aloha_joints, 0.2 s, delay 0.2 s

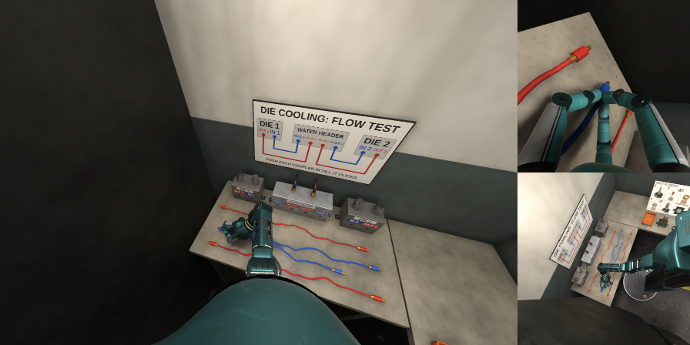R joints -4 21 61 37 -107 -26, 464 204 47, 18 78 -59, 91 9 40, 5, tips 0 -13 151, 6 3 148, -12 7 151. Torso joints 837. Base. Camera 109 8 851, 68 7 -73, 10 -99 0
[-0.072, 0.360, 1.069, 0.647, -1.876, -0.454, 0.04, 0.000, -0.013, 0.151, 0.006, 0.003, 0.148, -0.012, 0.007, 0.151, 0.837, 0.000, 0.000, 0.000]

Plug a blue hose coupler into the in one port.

[-0.055, 0.326, 1.118, 0.680, -1.845, -0.400, 0.00, 0.000, -0.005, 0.147, 0.001, 0.000, 0.145, 0.000, 0.001, 0.144, 0.837, 0.000, 0.000, 0.000]
